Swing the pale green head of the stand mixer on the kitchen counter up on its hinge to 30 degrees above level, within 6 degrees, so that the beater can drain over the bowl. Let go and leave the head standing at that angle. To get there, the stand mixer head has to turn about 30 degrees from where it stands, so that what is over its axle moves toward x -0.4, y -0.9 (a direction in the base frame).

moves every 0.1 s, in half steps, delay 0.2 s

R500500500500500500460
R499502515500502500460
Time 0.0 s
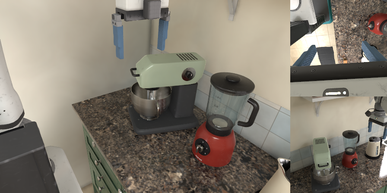C532 R496541367501600500582499558110e408510357

R495506538500504500460
R491510566500506500460
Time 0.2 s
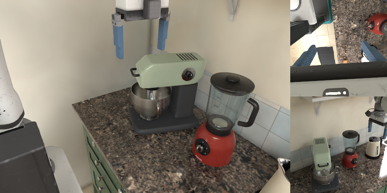C532 R496541367501600500582499557110e408510357

R487514586500506500460
R486518597500508500460
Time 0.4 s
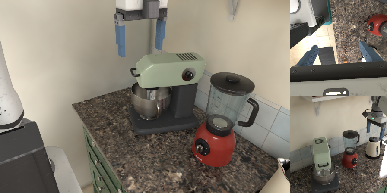C532 R496542372501600500583499556095e408510357

R488520601500510500460
R488520601502510501460
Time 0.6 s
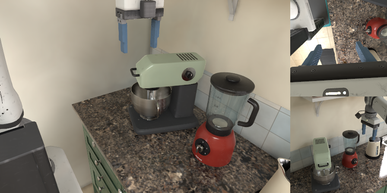C532 R494543382501600500584499554077e408510358

R487522600502508501460
R488526598500508500468
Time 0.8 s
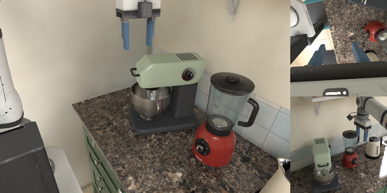C532 R493546393501600499586500550059e409510359

R488528598500510500500
R488530598502510501500
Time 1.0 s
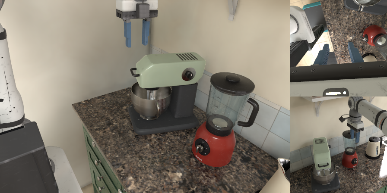C532 R491548404500600500588500548041e412510360

R489532596503508499500
R488536594503508499500
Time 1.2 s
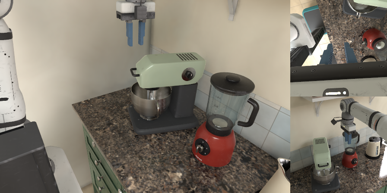C532 R490551415500600499590500544023e414511363

R488540594502510501500
R489546592502510501500
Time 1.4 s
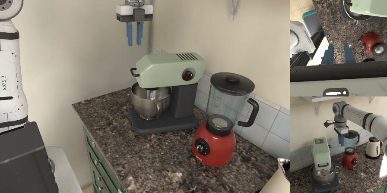C532 R489555425501600500591499542022e417511367

R489552587500510500500
R488560580500508500500
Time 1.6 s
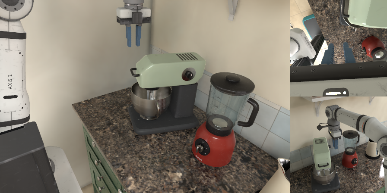C532 R487560435500600500592500538022e420512371

R490570572502508501500
R494572556502508501500
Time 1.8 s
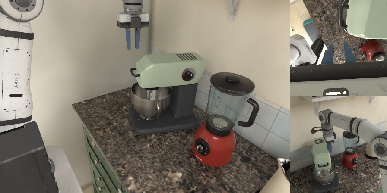C532 R486564442500600499594500535022e422514376

R496568537500508500500
R496556520501506498500
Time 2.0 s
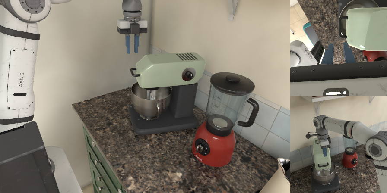C532 R485571451500600500595500533022e425515381

R498544508503504499500
R499526502
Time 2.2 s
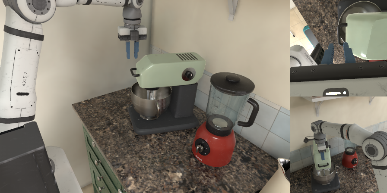C532 R485579455500600499596500530022e426516384

R500510500
R500502500500500500500
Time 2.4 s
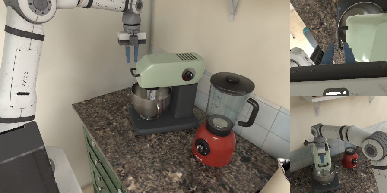C532 R484585456500600500596500528022e426517385

hold
hold
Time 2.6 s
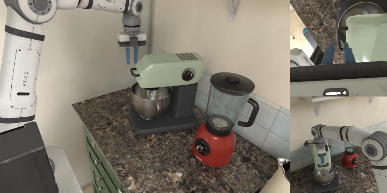C532 R484586456500600500596500528022e427517385

R500514500
R500540500
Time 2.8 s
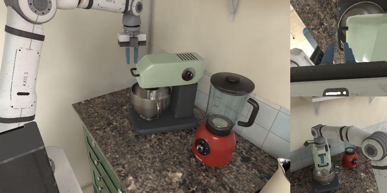C532 R484586456500600500596500528022e427517385

R503556499
R503558499
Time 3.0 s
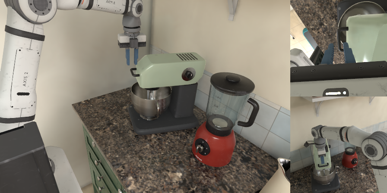C532 R484587456500600500596500528022e427517385

R500548500
R498534499
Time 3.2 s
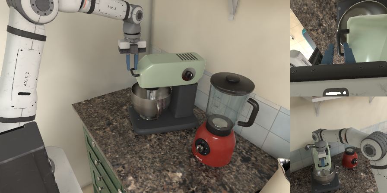C532 R485595456500600500596500528022e427517386

R498520499
hold
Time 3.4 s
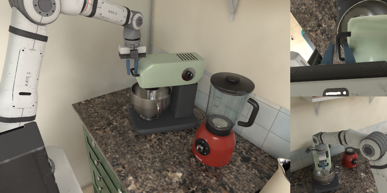C532 R485599456500600500596500528022e428518387

hold
R500498500500500500478
